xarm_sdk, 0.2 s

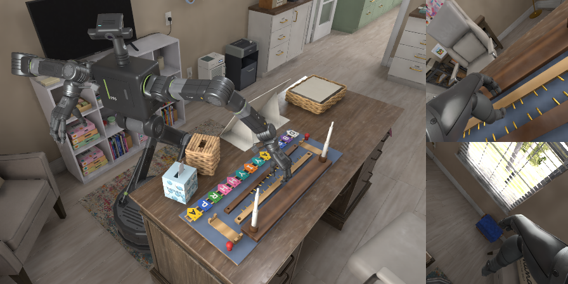R 429 76 1149, 0 0 -100, 100 0 0, 96, tips 15 -12 123, 21 106 124, 4 106 125, -13 107 122, -28 104 102. L 22 802 840, 1 0 -100, -31 -95 0, 36, tips 15 -21 124, 24 -72 125, 7 -72 125, -10 -40 66, -21 -39 60. Base. Camera 1047 972 1838, -70 -34 -62, -43 90 -1
right.set_servo_cartesian([428.9, 76.0, 1148.6, -179.8, 0.2, 90.1])
right.set_gripper_position(850)
right.move_thumb(14.9, -12.0, 123.1)
right.move_index(21.1, 105.6, 124.2)
right.move_middle(3.9, 106.3, 125.3)
right.move_ring(-12.6, 106.7, 121.6)
right.move_little(-28.2, 104.4, 102.2)
left.set_servo_cartesian([21.8, 802.1, 840.0, 179.9, -0.3, -18.2])
left.set_gripper_position(318)
left.move_thumb(14.7, -21.1, 124.4)
left.move_index(24.1, -71.9, 125.1)
left.move_middle(6.6, -72.2, 125.3)
left.move_ring(-9.9, -40.0, 66.1)
left.move_little(-21.2, -38.9, 59.6)
base.move(0.0, 0.0, 0.0)

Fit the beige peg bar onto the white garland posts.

right.set_servo_cartesian([428.7, 76.4, 1148.7, -179.8, 0.3, 90.1])
left.set_servo_cartesian([19.7, 799.4, 824.0, 180.0, -0.4, -18.2])
left.move_thumb(14.6, -20.9, 124.3)
left.move_ring(-10.0, -39.9, 66.0)
left.move_little(-20.9, -38.9, 59.6)
base.move(-0.1, 0.0, 0.0)
